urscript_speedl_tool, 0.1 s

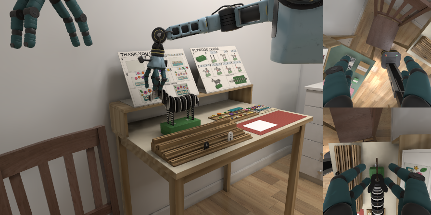R -41 176 1008, -15 99 -8, -54 -1 84, 48, tips 19 -32 131, 19 32 131, -19 24 132, -19 -23 132. L -205 -20 457, 0 100 0, 45 0 89, 112, tips 19 66 131, 19 -66 131, -19 -66 131, -19 66 131. Base. Camera 427, -1 26 96, 100 4 0

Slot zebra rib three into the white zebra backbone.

speedl(in_tool([0.000, 0.000, 0.000, 0.00, 0.00, 0.00]), a=5) # right
rq_move(147) # right
set_thumb([0.000, 0.000, 0.000]) # right
set_index([0.000, 0.000, 0.000]) # right
set_middle([0.000, 0.000, 0.000]) # right
set_ring([0.000, 0.000, 0.000]) # right
speedl(in_tool([0.000, 0.000, 0.000, 0.00, 0.00, 0.00]), a=5) # left
rq_move(0) # left
set_thumb([0.000, 0.000, 0.000]) # left
set_index([0.000, 0.000, 0.000]) # left
set_middle([0.000, 0.000, 0.000]) # left
set_ring([0.000, 0.000, 0.000]) # left
set_base([0.000, 0.000, 0.00])
